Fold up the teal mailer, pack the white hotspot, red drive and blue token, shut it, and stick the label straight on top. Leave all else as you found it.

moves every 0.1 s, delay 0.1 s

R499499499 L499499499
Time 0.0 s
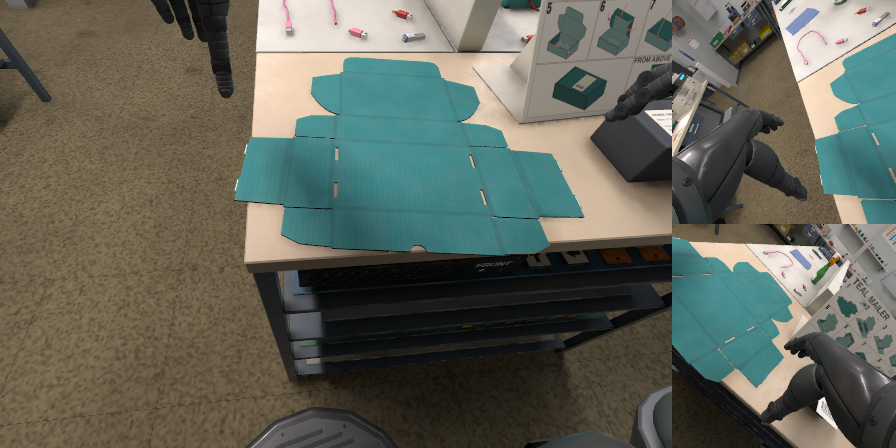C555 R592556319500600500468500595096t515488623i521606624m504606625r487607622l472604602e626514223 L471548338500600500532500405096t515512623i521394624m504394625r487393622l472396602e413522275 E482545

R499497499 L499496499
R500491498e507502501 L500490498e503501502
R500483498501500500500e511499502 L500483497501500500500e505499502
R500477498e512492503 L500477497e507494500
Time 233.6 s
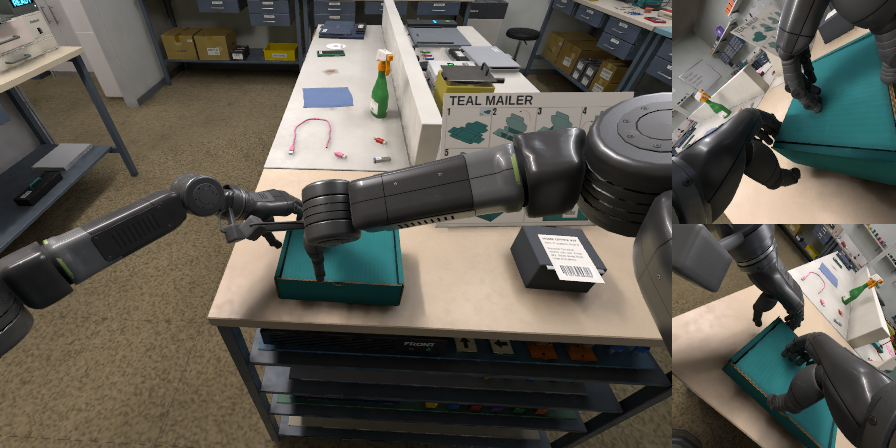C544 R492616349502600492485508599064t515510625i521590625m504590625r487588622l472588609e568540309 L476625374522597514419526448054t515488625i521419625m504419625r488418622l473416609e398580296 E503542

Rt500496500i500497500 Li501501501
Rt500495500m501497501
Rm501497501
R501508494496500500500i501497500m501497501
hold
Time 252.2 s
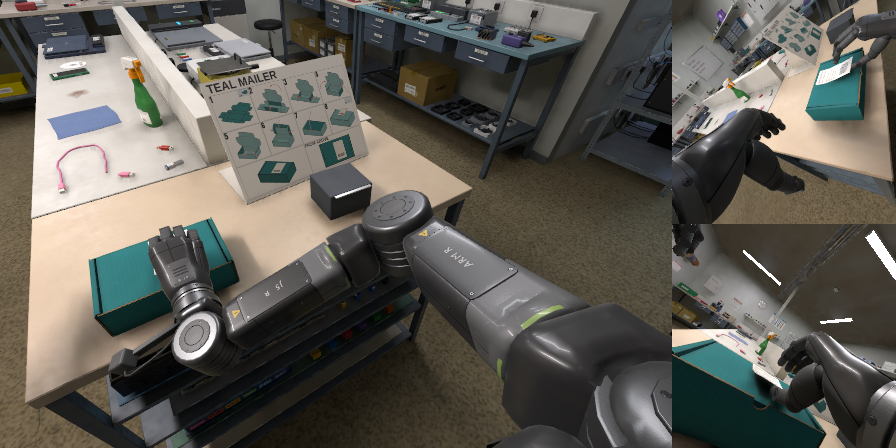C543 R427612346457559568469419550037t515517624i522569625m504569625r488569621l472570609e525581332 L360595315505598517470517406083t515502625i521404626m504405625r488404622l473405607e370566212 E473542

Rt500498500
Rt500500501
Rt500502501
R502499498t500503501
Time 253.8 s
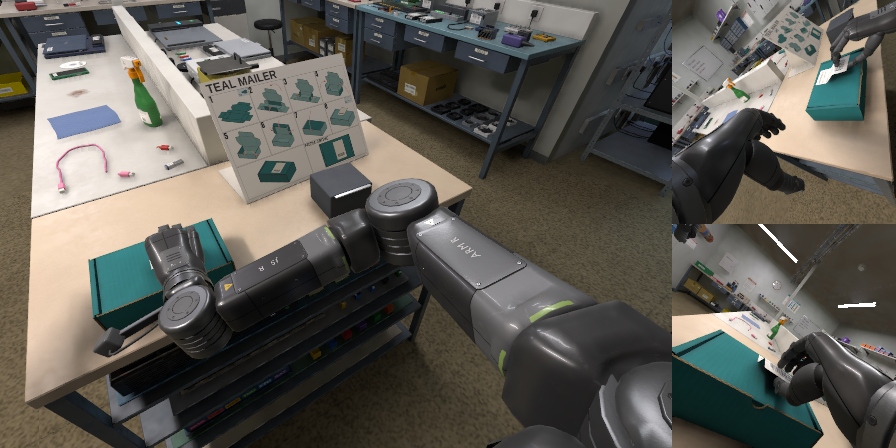C543 R427613346469581550457441568011t516538621i521563624m504565624r488566622l473568610e526575334 L360594315505598517470517406083t515502625i521404626m504405625r488404622l473405607e369566212 E473542

R499501503483500490500t499483504
R500501503482500489500t500489501
R500500502482500489500e494486501
R500501502483500490500t500497500
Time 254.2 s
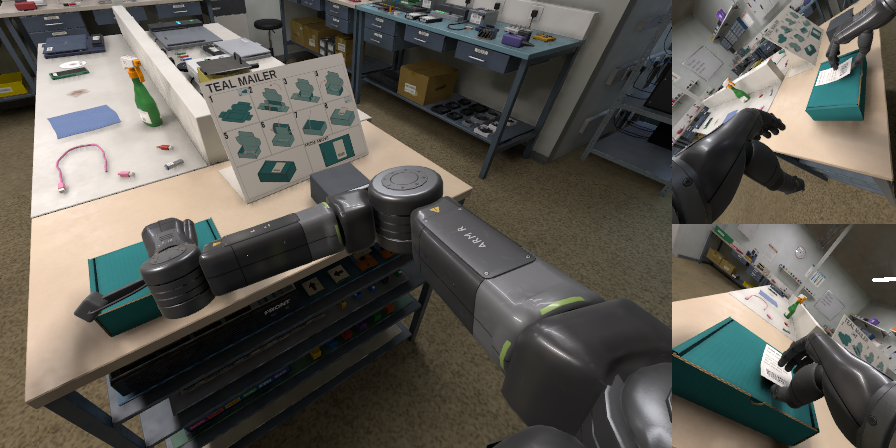C544 R427614347480593531450463578032t515521625i521568625m504568626r488568622l473570610e525570334 L360594315505598517470517406083t515502625i521404626m504405625r488404622l473405607e370566212 E473542

R499502502483500490500t500500501
R499504502483500489500t500501500
R500505502483500489500t500503500
R500506502484500490500t500504500
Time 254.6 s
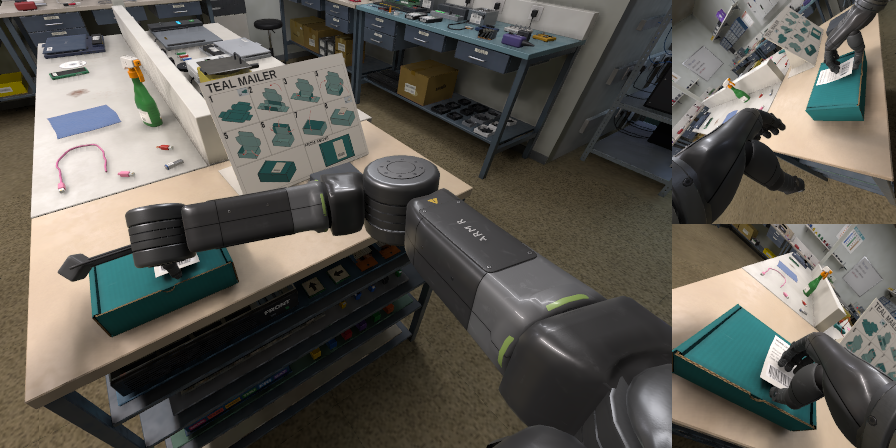C544 R426616347495600508447490584032t515521625i521568625m504568626r488568622l473570610e521567333 L360594315505598517470517406083t515502625i521404626m504405625r488404622l473405607e370566212 E473542

R501504501489500494500t500504500
R502503499495500497500
R502504498t500502499i501500500
hold
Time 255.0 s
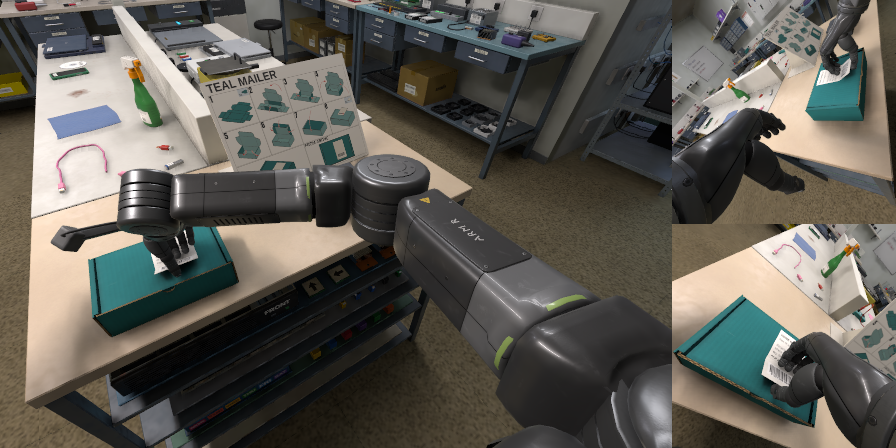C543 R426617347502600496447505584028t515524625i520568625m504568625r488568622l473570610e518566333 L360594315505598517470517406083t515502625i521404626m504405625r488404622l473405607e369566213 E473542

hold
R503504497t500496500i501505501m499506500r500505500l500505500
R504504496t500494500i500508501m499509500r500506500l500506500
R504504496i500509501m499510500
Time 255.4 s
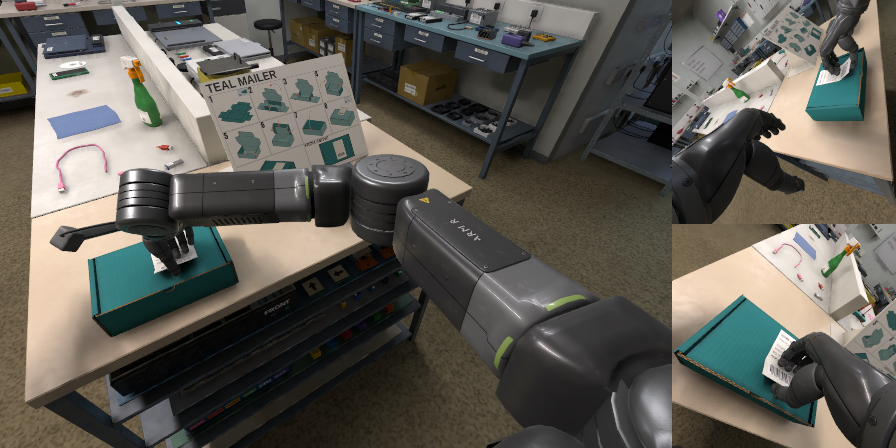C543 R426617347502600496447505584031t515524624i521569625m504570625r488571622l473573610e519566333 L360594315505598517470517406083t515502625i521404626m504405625r488404622l473405607e369566213 E473542

R504504496i500508501m500507500e501499500
Ri501507500
Ri501506500
Rm500499500
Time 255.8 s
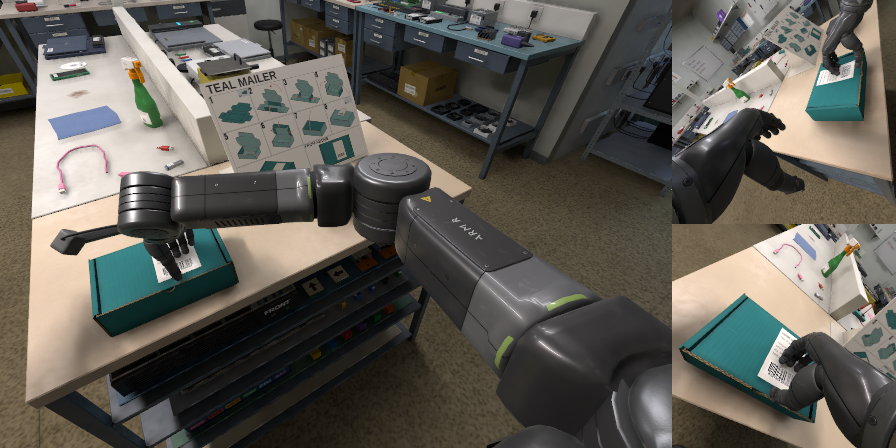C543 R427617346502600496446505584041t515520624i521574625m504577625r488574622l473576610e519566333 L360594315505598517470518406083t515502625i521404626m504405625r488404622l473405607e369566213 E473542

R502504499m500498501
Rm500497501
R502500498i500505501
R502493497501501500500m500497500
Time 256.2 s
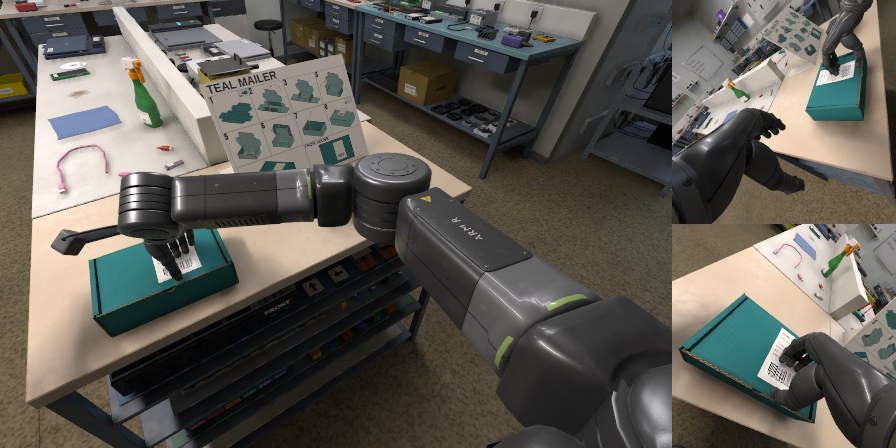C543 R427617346502600496446505584042t515519624i522576625m504576625r488574622l473576610e519566333 L360595315505598517470517406083t515502625i521404626m504405625r488404622l473405607e369566213 E473542

R498489503i500502501
R492490514502501501500i500498500
R489496520i500496500
R489502520501500501500i500496499
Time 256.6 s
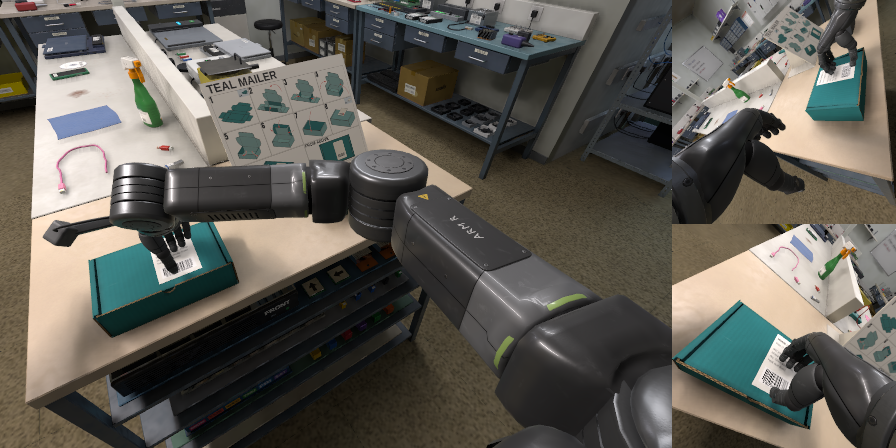C543 R424614350502600498447503585041t515519624i521577626m504574625r488574622l473576610e516565332 L360594315505598517470517406083t515502625i521404626m504405625r488404622l473405607e370566212 E473542

R492508514501500501500
R497513507
R501511501
hold
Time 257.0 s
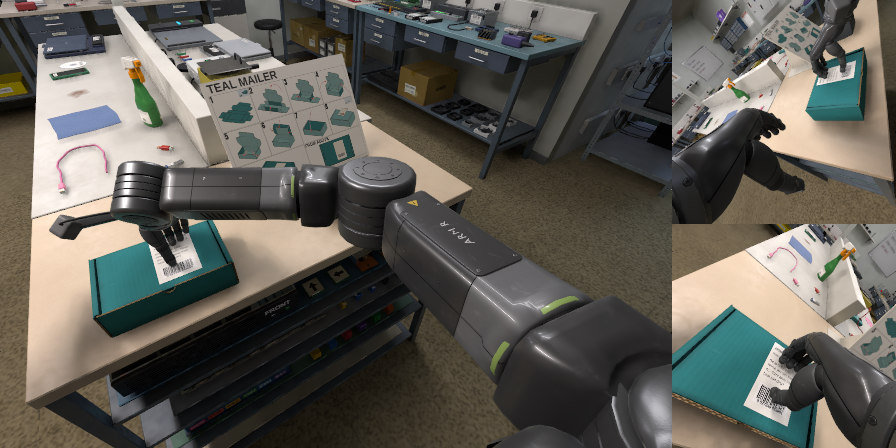C543 R421617354500600499447501585039t515519624i521573625m504573625r488574622l473576610e514566331 L360594315505598517470518406083t515502625i521404626m504405625r488404622l473405607e370566213 E473542

Ri500501501m500501501
Rm500501501
Ri499501501
R503504498t500497500i499505501m501505501r500503500l500504500
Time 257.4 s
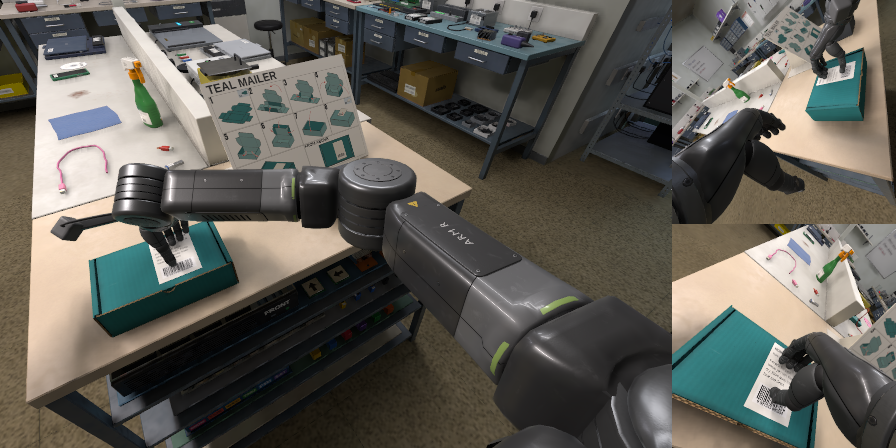C543 R421617355500600499447500585038t515519624i521573625m504573625r488574622l473576610e514567331 L360595315505598517470517406083t515502625i521404626m504405625r488404622l473405607e369566213 E473542

R503490498t500492500i499512501m501513501r500509500l500507500e499491501
R505474499499499499500t500486500i500520500m501515501r500513500l500514499
R513461497501496501500t500483500i500521499m500520499r500515500l500516497
R524460493503492503500t500485500i501513499r500514500l500513496
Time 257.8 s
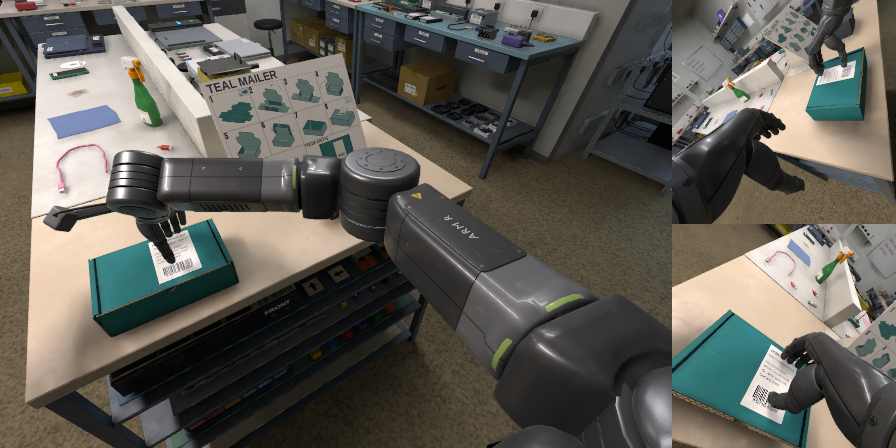C544 R423609354500600499446501584068t515507625i521591625m505589626r488587622l472590609e517562332 L360595315505598517470517406083t515502625i521404626m504405625r488404622l473405607e370566212 E473542

R537467490505488505500i500505500m499508499
R545476489506485506500l500503499
R548481488506483506500m500499500l500500501e562496512
R548482488506482506500i500499500
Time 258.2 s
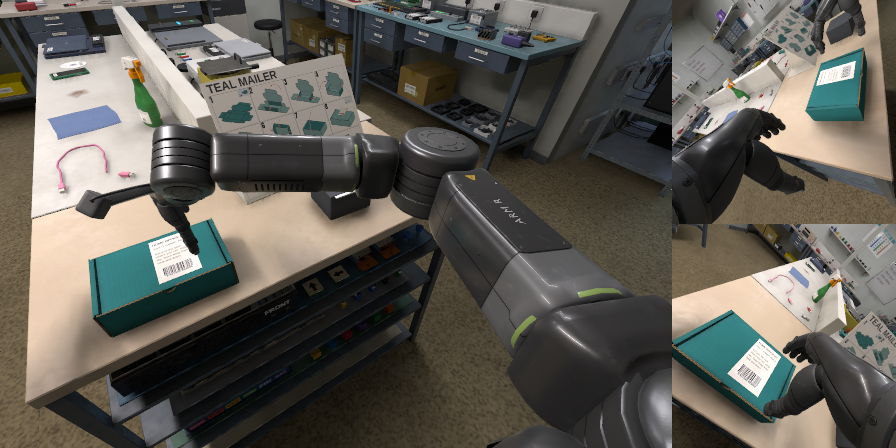C543 R438598350492599507431489571084t515497624i521597625m504597625r488596622l472597606e539559339 L360594315505598517470517406083t515502625i521404626m504405625r488404622l473405607e369566212 E473542

R548482488506482506500l500500501
R545483488505484505500
R529489492503490503500
R513495496501495501500
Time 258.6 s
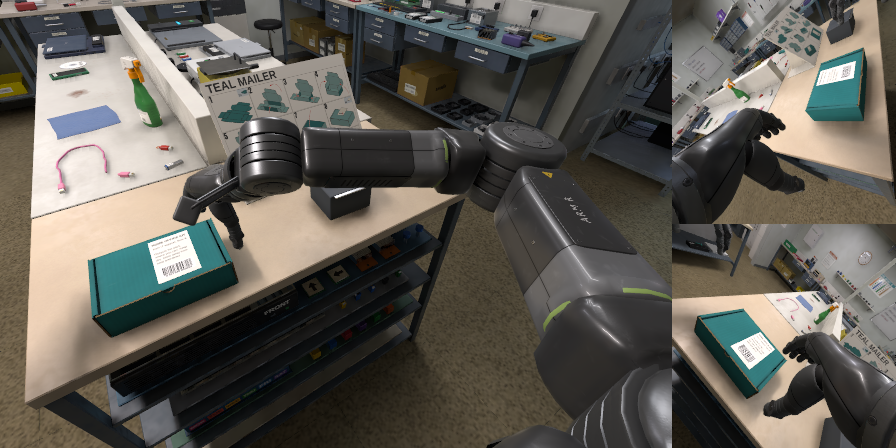C543 R454591346483598512419479554083t515497624i521596625m504596625r488596622l472596607e561559339 L360594315505598517470518406083t515502625i521404626m504405625r488404622l473405607e369566212 E473542

hold
hold
hold
hold
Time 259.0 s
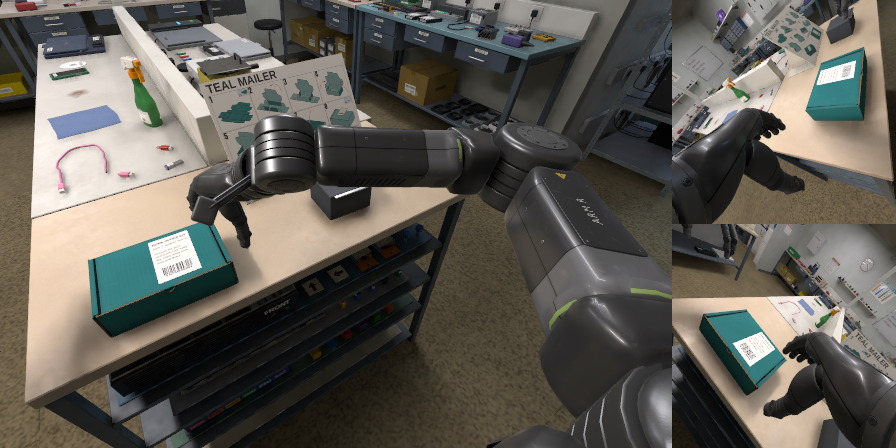C544 R455592346483598511418479553083t515497624i521596625m504596625r488596622l473595607e562559339 L360595315505598517470517406083t515502625i521404626m504405625r488404622l473405607e369566212 E473542

R502499499
hold
hold
hold
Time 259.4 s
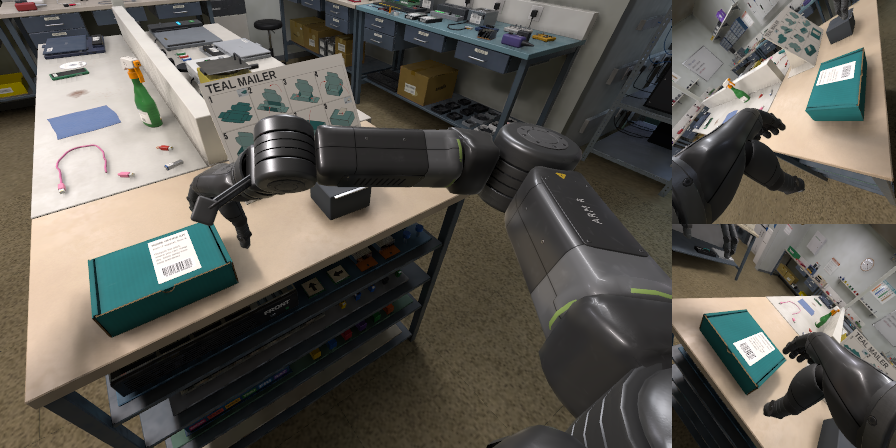C543 R455592346483598511418479553083t515497624i521596625m504596625r488596622l473595607e562559339 L360594315505598517470517406083t515502625i521404626m504405625r488404622l473405607e369566212 E473542

hold
hold
hold
hold
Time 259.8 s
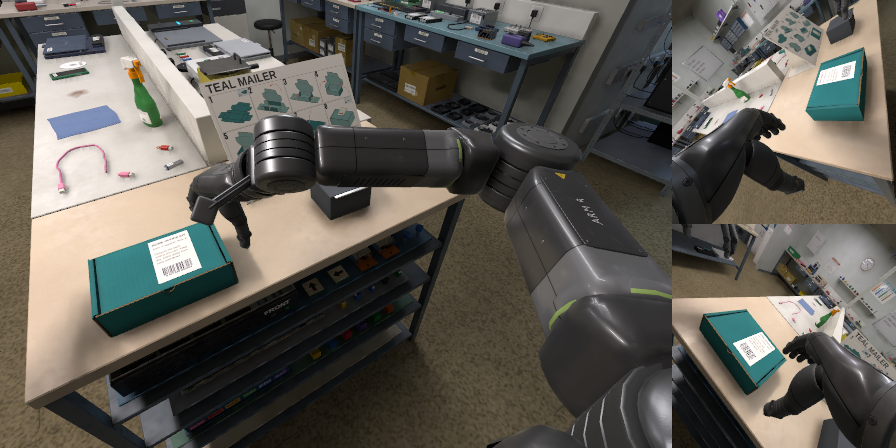C543 R455592346483598511418480553083t515497624i521596625m504596625r488596622l473595607e562559339 L360594315505598517470517406083t515502625i521404626m504405625r488404622l473405607e369566212 E473542

hold
hold
hold
hold
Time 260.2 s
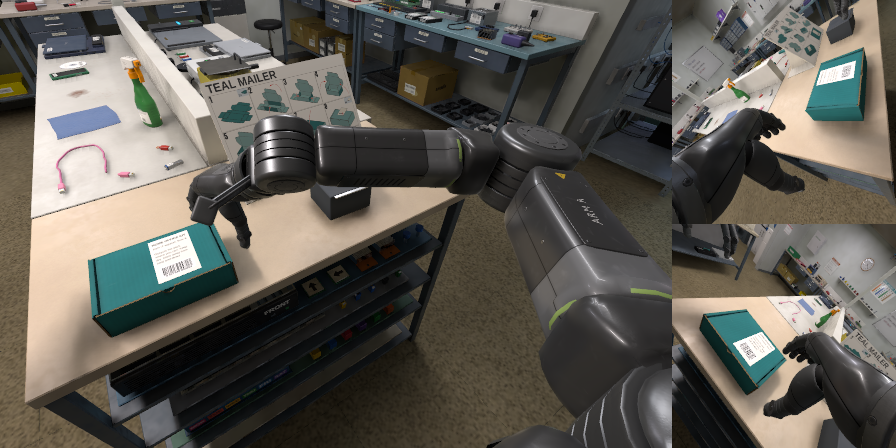C543 R455592346483598511418480553083t515497624i521596625m504596625r488596622l473595607e562559339 L360594315505598517470517406083t515502625i521404626m504405625r488404622l473405607e369566212 E473542

done
